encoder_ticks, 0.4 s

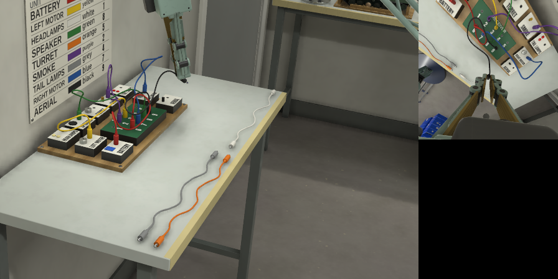R joints 21 52 61 -11 75 -55, 894 -394 944, -19 -13 -97, 61 -79 -1, 11. Torso joints 25. Camera 310 1178 1577, 27 -86 -44, -94 -34 8
2282,2643,2737,1918,2903,1424,11,25

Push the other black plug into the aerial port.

2423,2616,2816,2297,2712,1106,0,25
